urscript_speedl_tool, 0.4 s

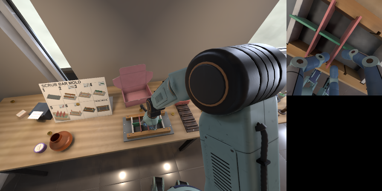R 37 664 303, -9 100 3, 98 8 17, 28, tips 0 -19 147, 23 12 148, -18 10 148. Base. Head 8 50. Camera 746, 0 77 64, 100 0 0

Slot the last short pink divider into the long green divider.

speedl(in_tool([0.070, 0.136, -0.070, -0.02, -0.10, -0.73]), a=5)
rq_move(181)
set_thumb([0.000, -0.012, 0.000])
set_index([-0.016, -0.003, -0.003])
set_middle([-0.003, 0.004, 0.000])
set_base([0.000, 0.000, 0.000])
set_head([0.00, 0.00])
